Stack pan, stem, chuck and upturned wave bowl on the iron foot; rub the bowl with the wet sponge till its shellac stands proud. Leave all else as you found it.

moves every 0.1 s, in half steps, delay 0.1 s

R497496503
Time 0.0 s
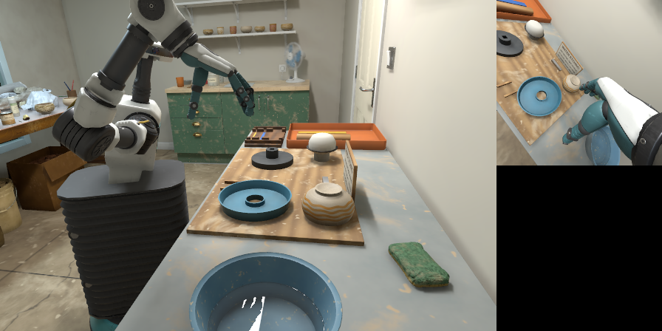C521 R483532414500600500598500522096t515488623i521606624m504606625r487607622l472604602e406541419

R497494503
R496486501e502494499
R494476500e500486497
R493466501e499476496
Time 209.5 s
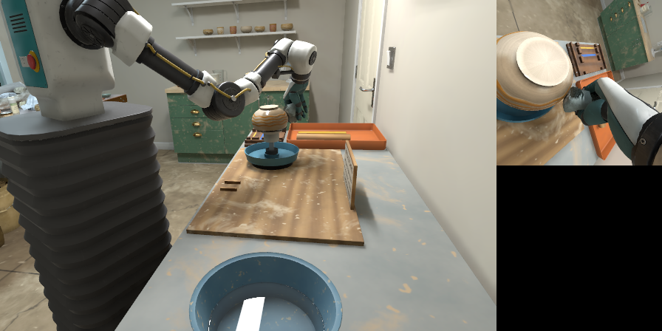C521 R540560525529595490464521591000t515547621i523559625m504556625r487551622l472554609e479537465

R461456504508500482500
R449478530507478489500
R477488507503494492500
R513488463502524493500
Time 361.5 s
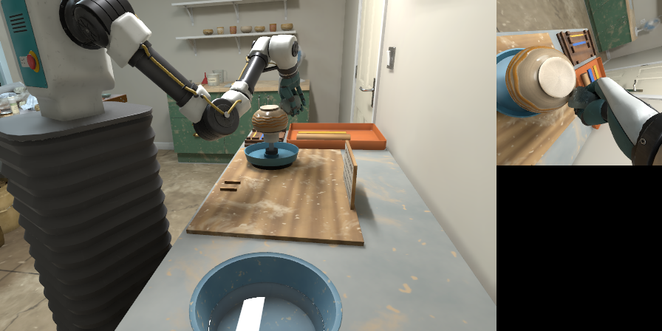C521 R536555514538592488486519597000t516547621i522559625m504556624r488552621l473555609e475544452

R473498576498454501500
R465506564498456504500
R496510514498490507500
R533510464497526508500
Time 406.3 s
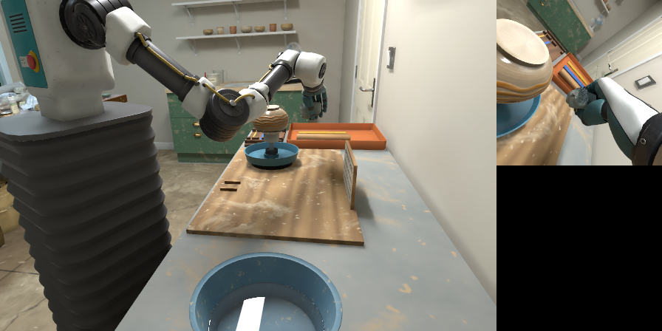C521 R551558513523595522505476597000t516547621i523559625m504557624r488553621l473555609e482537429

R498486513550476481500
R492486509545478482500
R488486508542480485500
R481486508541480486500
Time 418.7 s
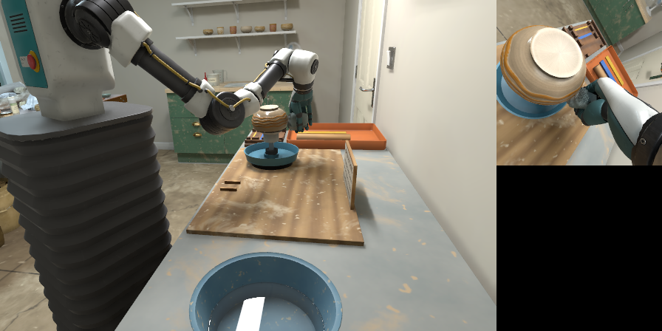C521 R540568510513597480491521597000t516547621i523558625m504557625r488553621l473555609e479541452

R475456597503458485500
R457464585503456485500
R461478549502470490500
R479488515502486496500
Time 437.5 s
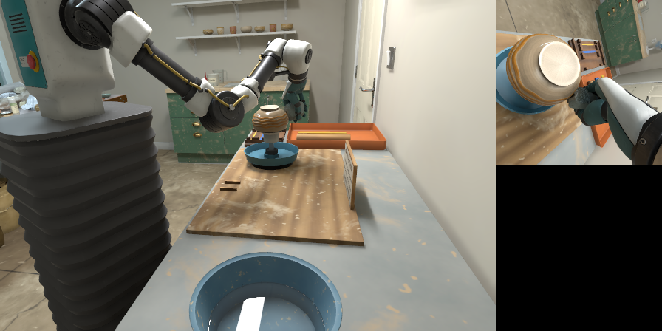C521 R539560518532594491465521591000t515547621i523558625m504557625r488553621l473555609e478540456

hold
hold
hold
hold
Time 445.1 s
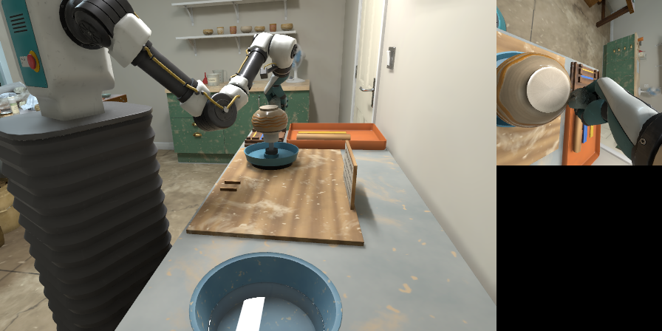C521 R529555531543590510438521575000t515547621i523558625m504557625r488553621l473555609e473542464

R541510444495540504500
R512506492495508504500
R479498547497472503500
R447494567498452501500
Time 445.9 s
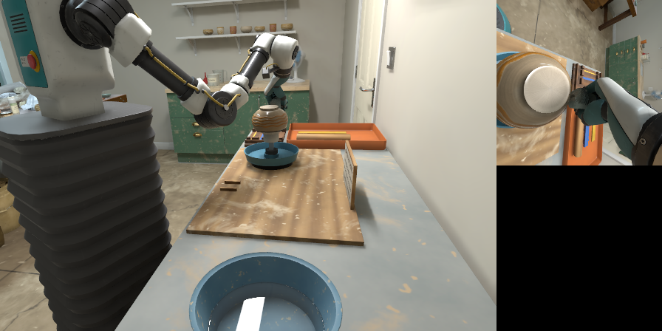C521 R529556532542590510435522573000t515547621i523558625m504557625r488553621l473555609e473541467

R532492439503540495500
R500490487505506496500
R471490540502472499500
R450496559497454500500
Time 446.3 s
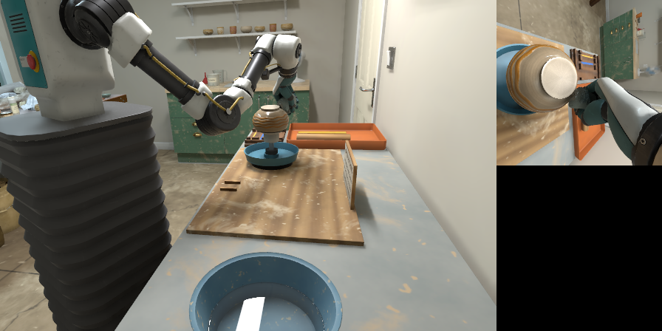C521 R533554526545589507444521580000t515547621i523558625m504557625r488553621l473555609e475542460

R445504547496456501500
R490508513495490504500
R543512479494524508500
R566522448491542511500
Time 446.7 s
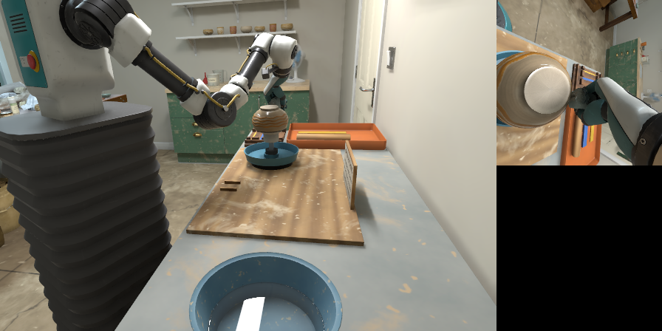C521 R529556532542590510434522572000t515547621i523558625m504557625r488553621l473555609e473542466

R557532443488540513500
R520538496486508515500
R482540555485474516500
R439536576486454515500
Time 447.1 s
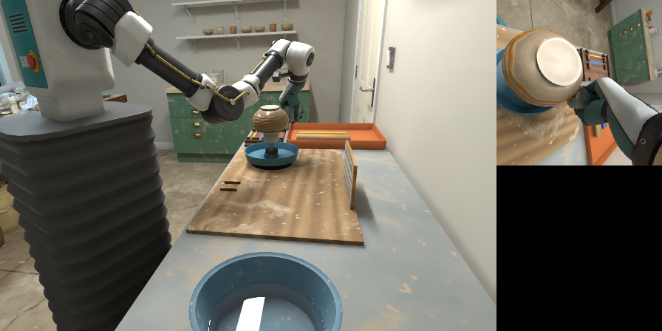C521 R538564526532595496443523579000t515547621i523558625m504557625r488553621l473555609e478537465

R425532554485456513500
R475526505488488510500
R537522460491524508500
R561516427492544507500
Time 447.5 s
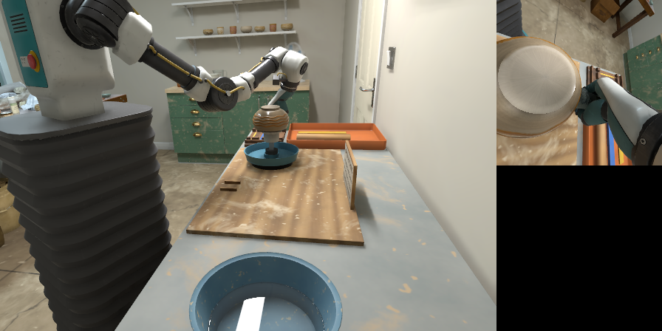C521 R530571534525596491428524565000t515547621i523558625m504557625r488553621l473555609e474533480

R543512427494542505500
R505504485498508501500
R469498547500472500500
R435490572500454500500
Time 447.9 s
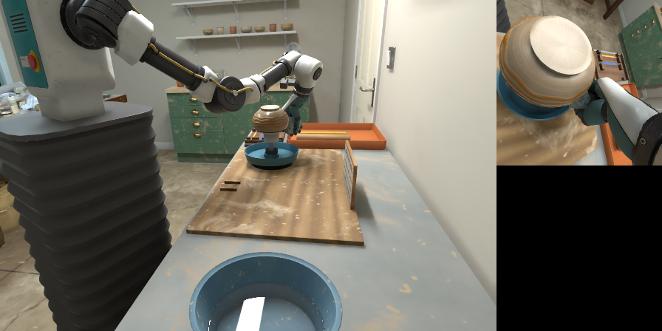C521 R537574525519597485438524575000t515547621i523558625m504557625r488553621l473555609e479532473

R429488556500456497500
R481492508500488497500
R541496468502524499500
R566492436503544497500
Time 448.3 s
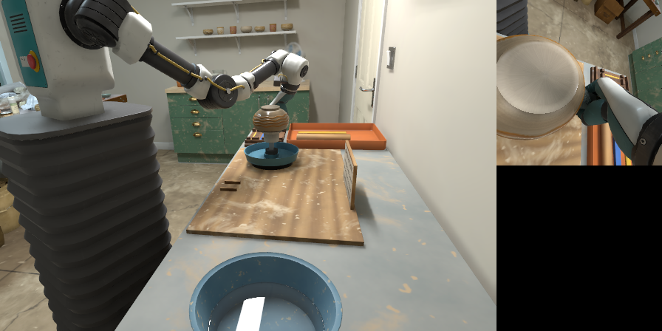C521 R529573533523597488426526562000t515547621i523558625m504557625r488553621l473555609e474531482

R551488433506542495500
R508484491508508493500
R469478553508472491500
R433468579509452489500
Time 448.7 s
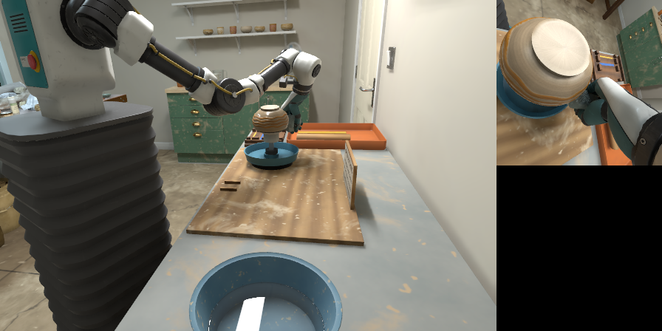C521 R536571528526596490435524572000t515547621i523558625m504557625r488553621l473555609e477532475

R424464559509456489500
R478464511511490491500
R542466466511526491500
R563468435512542490500
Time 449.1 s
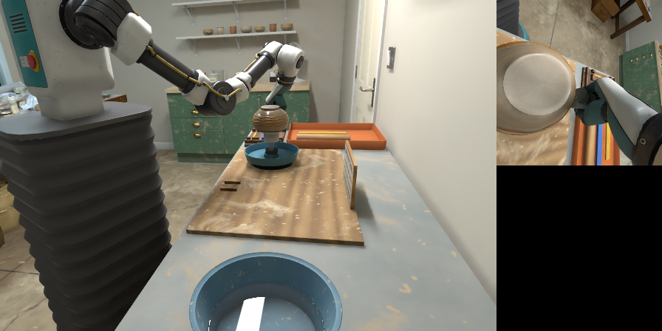C521 R529565535533594500428525564000t515547621i523558625m504557625r488553621l473555609e473535478

R545472430512538490500
R519480452506526492500
R503490476502514496500
hold
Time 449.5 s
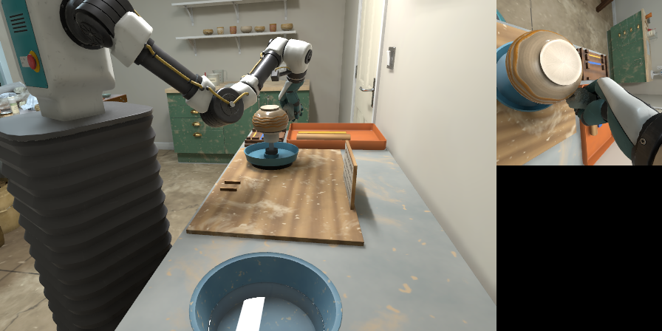C521 R538560523538592497447524581000t515547621i523558625m504557625r488553621l473555609e478539462

hold
hold
hold
R499496496
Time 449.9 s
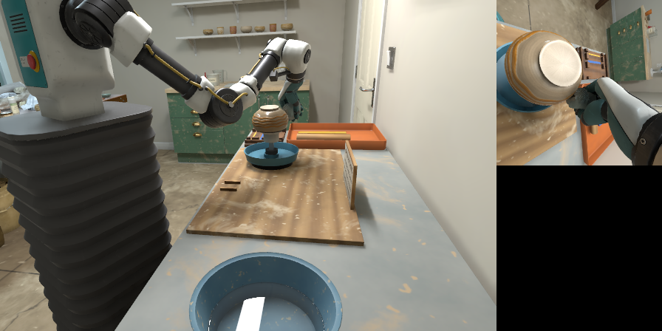C521 R538561523538592497448524582000t515547621i523558625m504557625r488553621l473555609e478539462

hold
hold
R474480528505488496500
R452468552510474494500
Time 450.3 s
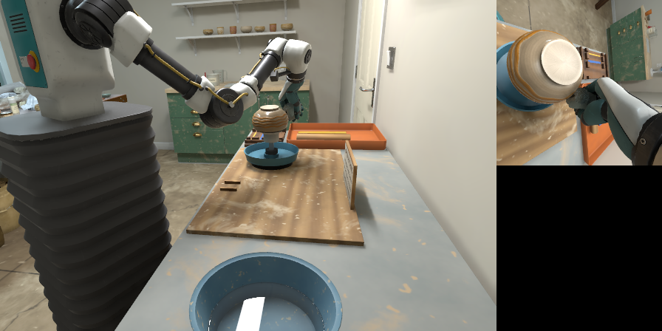C521 R537560525539592499445524580000t515547621i523558625m504557625r488553621l473555609e477539463

R432470553510462494500
R431480533508460493500
R474486501506488492500
R526488469505524493500
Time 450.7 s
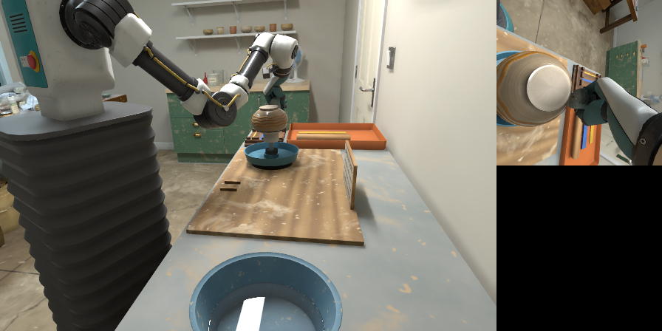C521 R526555533542590514430523567000t515547621i523558625m504557625r488553621l473555609e473541467

R547494447503542497500
R537498445502540499500
R506498492500506500500
R477496541497472503500
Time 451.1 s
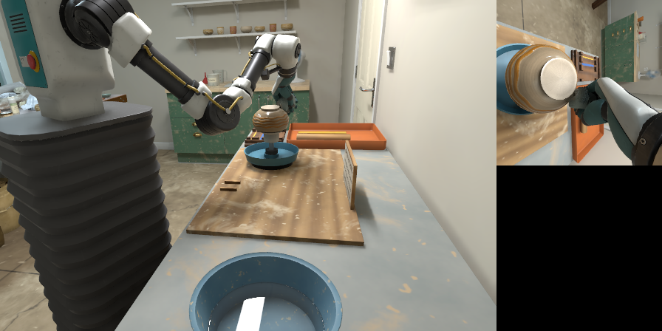C521 R534555524546589505447522582000t515547621i523558625m504557625r488553621l473555609e475542458

R449500560495452504500
R442506547494456502500
R488508513496488501500
R539504477497524503500
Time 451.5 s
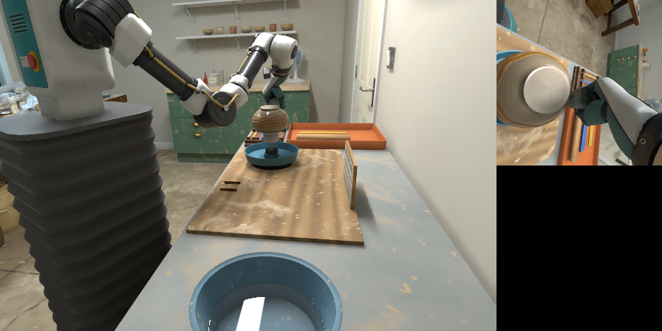C521 R525556534541590514427524564000t515547621i523558625m504557625r488553621l473555609e473541468

R558500448498544501500
R543498442502540499500
R503490485503508495500
R465482536505472493500
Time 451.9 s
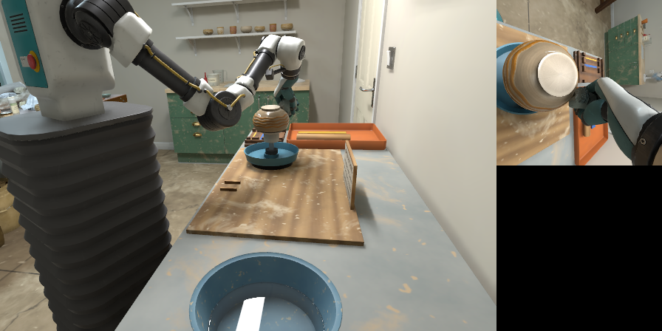C521 R536557524543590503446523581000t515547621i523558625m504557625r488553621l473555609e476541461

R434484552505454493500
R432490534505456496500
R479494503503488497500
R535494476502524499500
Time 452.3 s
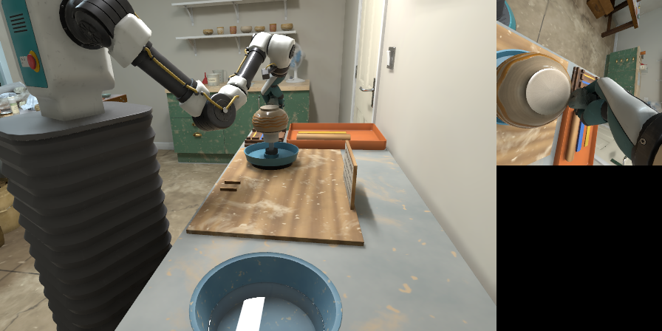C521 R524555533544588518426524564000t515547621i523558625m504557625r488553621l473555609e472542466

R555500453498542501500
R543506452497540503500
R510506497495508504500
R479506547492472507500
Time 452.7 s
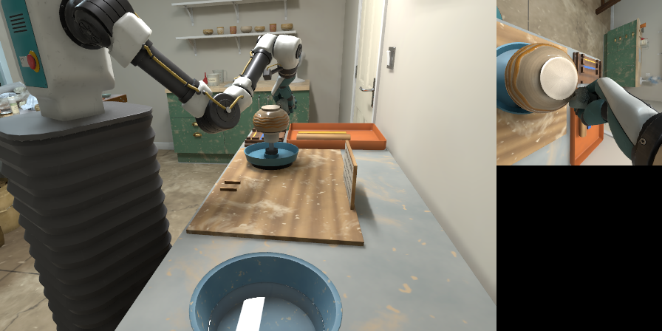C521 R535556524546589505445524580000t515547621i523558625m504557625r488553621l473555609e476542459

R447514567489452509500
R439526555485456510500
R492538518484488511500
R554546480482524513500
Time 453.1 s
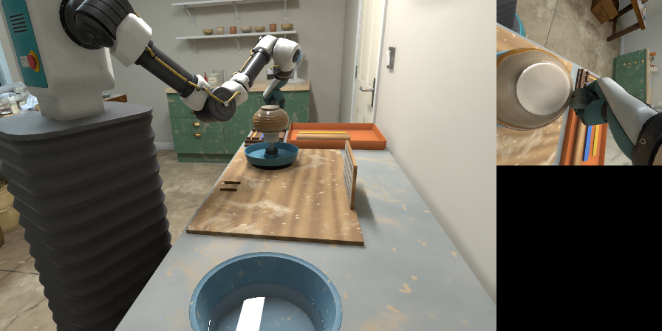C521 R526562536536593507424525560000t515547621i523558625m504557625r488553621l473555609e472537475

R574546442483544514500
R554542430485540513500
R509530479488508510500
R463516543490472506500
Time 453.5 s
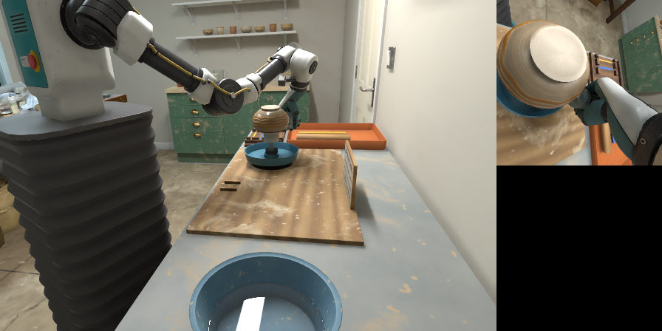C521 R538571525527596489437526573000t515547621i523558625m504557625r488553621l473555609e478534472

R426504564493454504500
R421500544494458502500
R477502504497490503500
R545502469500524500500
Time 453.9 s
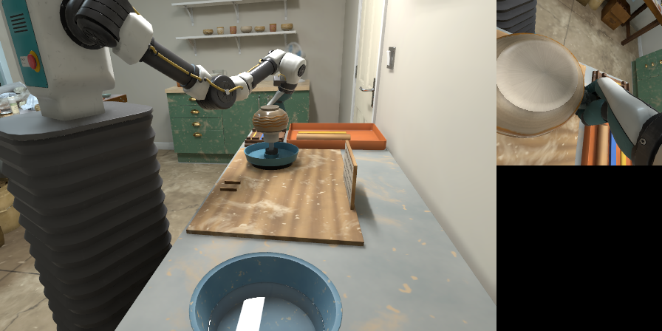C521 R525573536526596491419527552000t515547621i523558625m504557625r488553621l473555609e473531483

R570500440502542499500
R552498437502540499500
R508496488502508499500
R464492547502472499500
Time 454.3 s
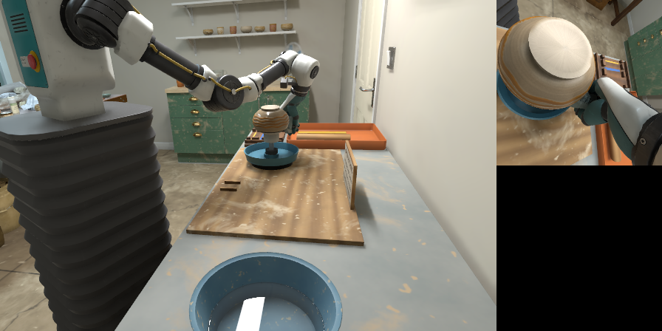C521 R537574525523596485435527571000t515547621i523558625m504557625r488553621l473555609e478531476

R428482570502454496500
R424478549505456493500
R481480508508488493500
R549484474510524494500
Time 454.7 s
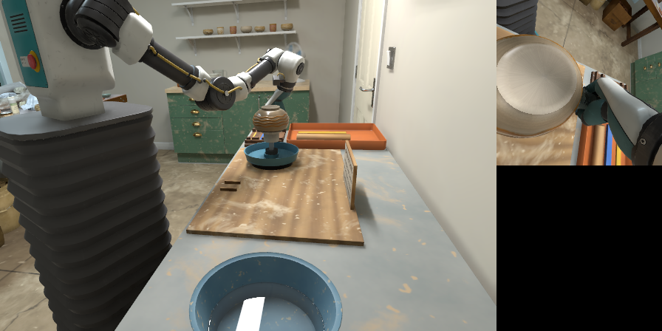C521 R525571536530595495419528552000t515547621i523558625m504557625r488553621l473555609e472533482

R577482445510544494500
R559478439511540491500
R507466489512508490500
R457456548512472490500
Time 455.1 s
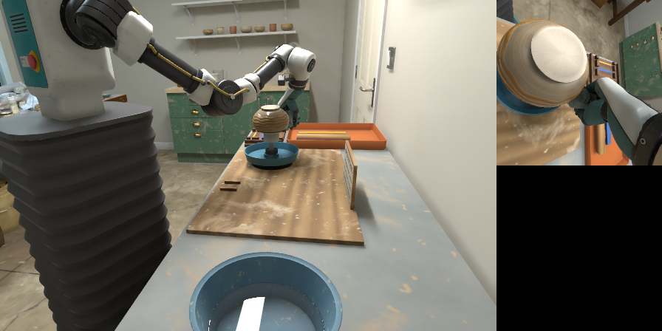C521 R538568526533594494435527571000t515547621i523558625m504557625r488553621l473555609e477534473

R421454562512454490500
R415460539512456490500
R441478511508472493500
R472490498502486499500
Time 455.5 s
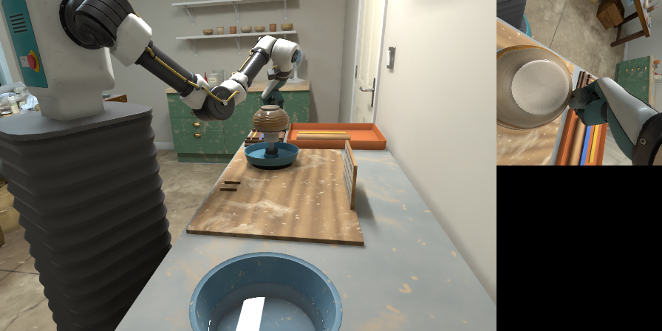C521 R522559538539591514419527551000t515547621i523558625m504557625r488553621l473555609e470539475

hold
R497498500
R496498501501500502500
hold
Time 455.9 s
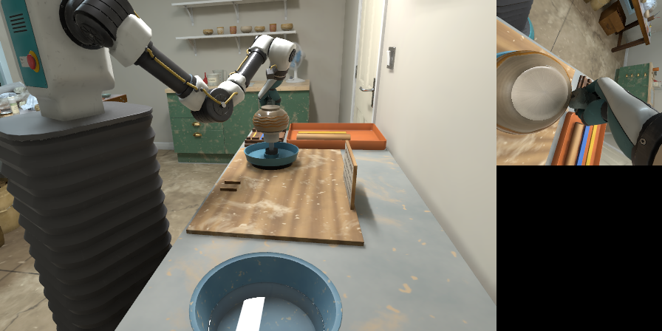C521 R522559537538591515417527550000t515547621i523558625m504557625r488553621l473555609e470539475

hold
hold
hold
hold
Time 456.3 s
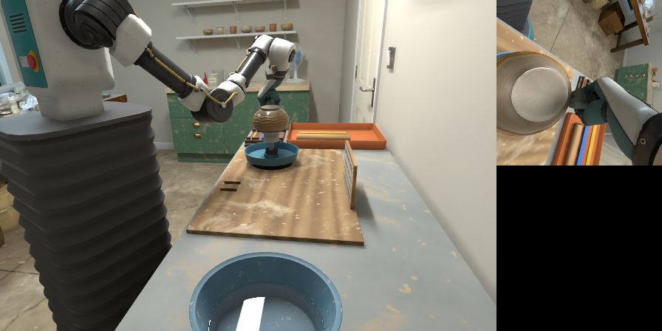C521 R522559537538591515417526550000t515547621i523558625m504557625r488553621l473555609e470540475

R499496498
R499496498
hold
hold
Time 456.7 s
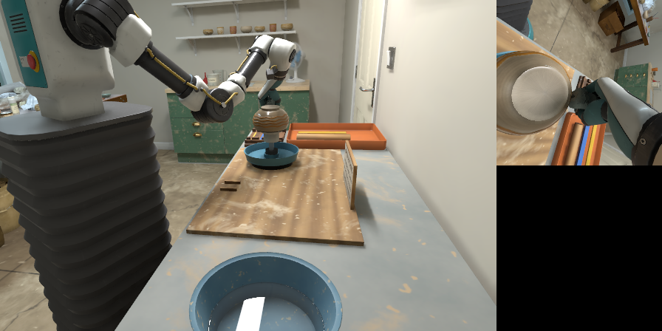C521 R522559537538591515417526550000t515547621i523558625m504557625r488553621l473555609e470539475

R500488518499504496500
R503480537495512491500
R504478541490528482500
R505484527486542475500
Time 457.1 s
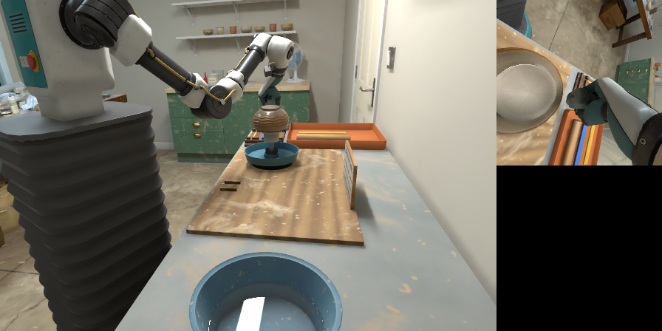C521 R523557542543590510422531554000t515547621i523558625m504557625r488553621l473555609e469538480

R505484515484546469500
R505482506484548466500
R503478497484548466500
R502476490483548467500
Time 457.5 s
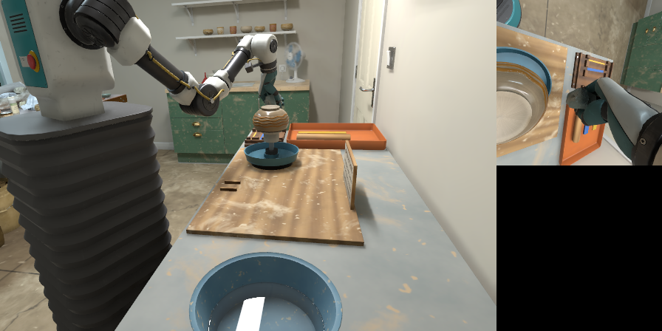C521 R525554544560578483452552571000t515547621i523558625m504557625r488553621l473555609e459537490

R500472487483546467500
R497470484481546466500
R496468480482546463500
R493466477482544463500
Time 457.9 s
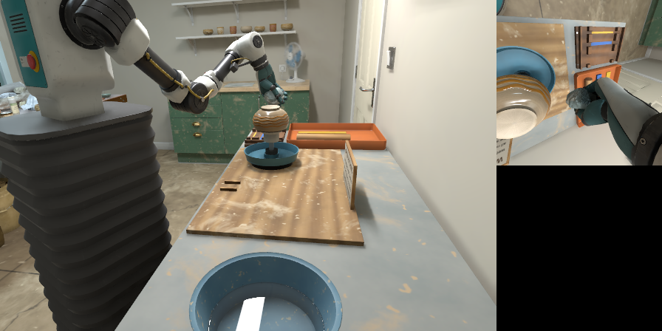C521 R526548539565559452491568573000t515547620i523558625m504557625r488553621l473555609e451535497

R492466475482542463500
R491466474480540462500
R489466475480538459500
R489468475479536457500
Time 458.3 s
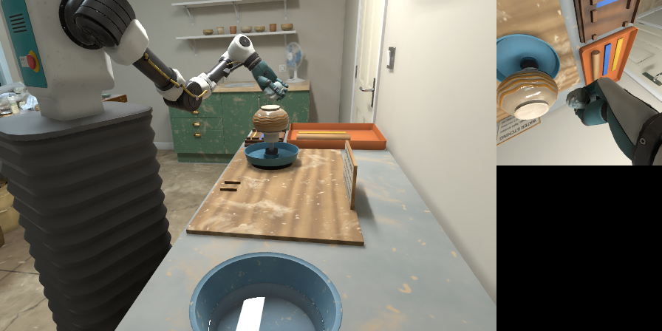C521 R524540532558530424537573557000t515548620i523559625m504557625r488553621l473555609e444534501

R489470478479534457500
R489472478479532454500
R490476479480530452500
R492482478478526450500
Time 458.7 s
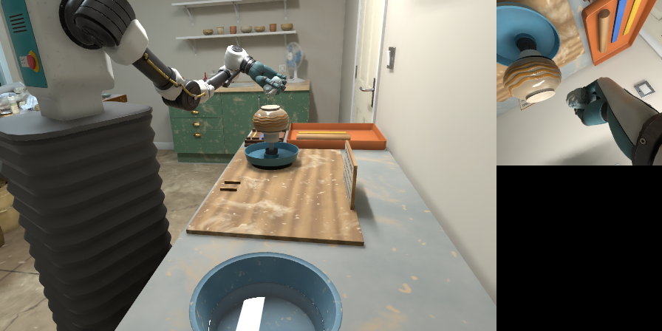C521 R522534527543501410570562534000t516548620i523559625m504557625r488553621l473555609e444534501

R495488478478522450500
R496492477480520452500
R497494481482516457500
R497496484486512465500
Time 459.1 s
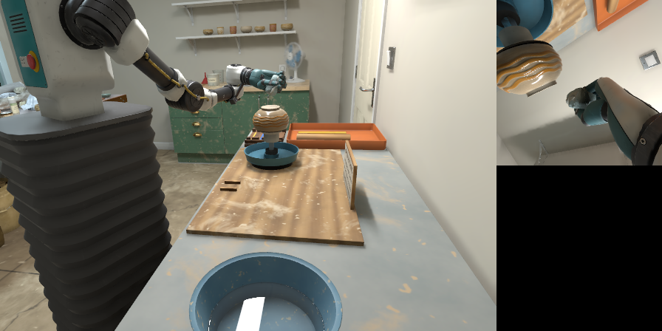C521 R521531523525476406592537515000t516548620i523559626m504557625r488553621l473555609e448534500

R497498490490508477500
R498496494494504487500
hold
R496496498
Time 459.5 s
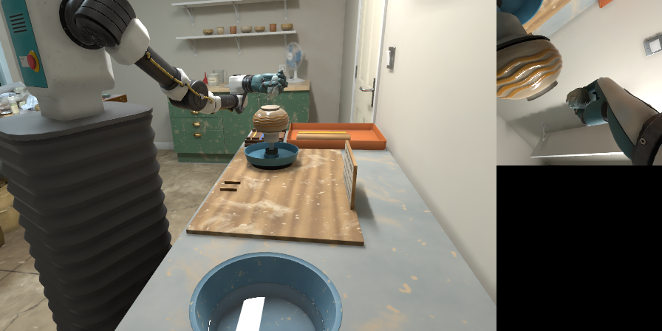C521 R521531522519469407596527510000t516548620i523559626m504557625r488553621l473555609e450534499

hold
hold
hold
R510498505506490513500
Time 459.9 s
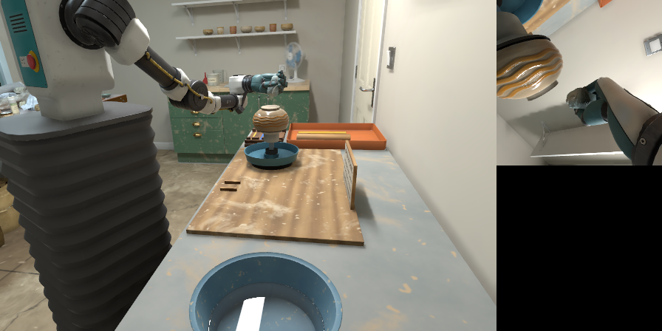C521 R521531522519469407596527510000t516548620i523559626m504557625r488553621l473555609e450534499

R522500510512478529500
R526500515516470537500
R529502515517468541500
R529504515519466544500
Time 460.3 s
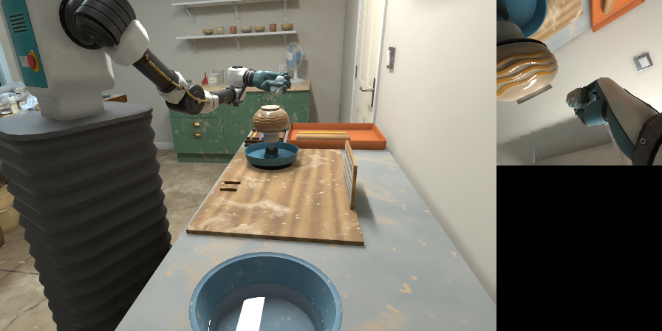C521 R527533524539483409585545528000t516548620i523559626m504557625r488553621l473555609e447536498

R529508515519464544500
R526510515519464544500
R522510513519466544500
R519512510519466544500
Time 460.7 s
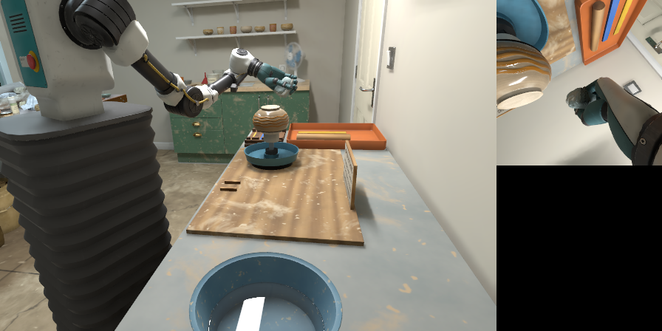C521 R534536528562511422557562554000t516548620i523559626m504557625r488553621l473555609e446538497

R516516510519464544500
R515518508519464544500
R512520508518466545500
R508522506518466545500
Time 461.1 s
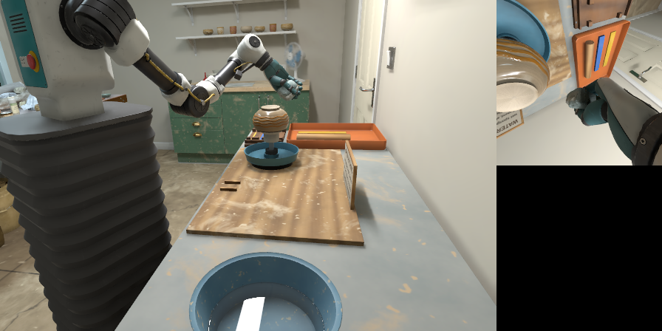C521 R539542531571545446514566574000t515547620i523559625m504557625r488553621l473555609e454537493

R507526505521466546500
R504528505519466544500
R502532506519466544500
R498536504521466546500
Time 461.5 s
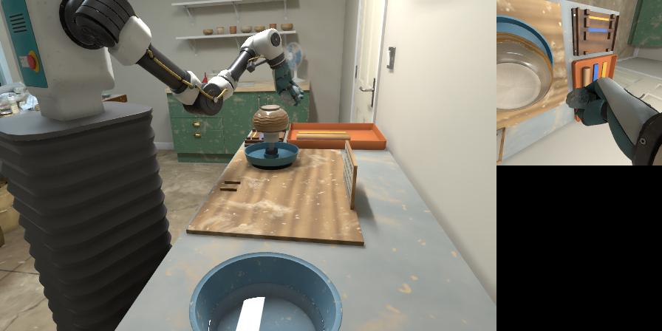C521 R540549533564570468479556580000t515547620i523558625m504557625r488553621l473555609e462536488

R497538503521466546500
R492540499518466545500
R489538496517470541500
R481530490512480526500
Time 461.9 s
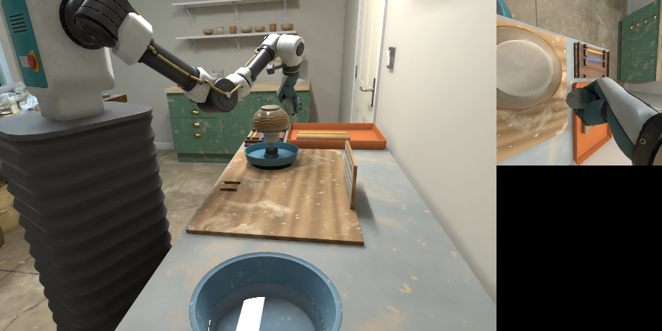C521 R539558534543590491445534576000t515547621i523558625m504557625r488553621l473555609e474533479

R479520484507488515500
R477510485504494507500
R485502489
hold
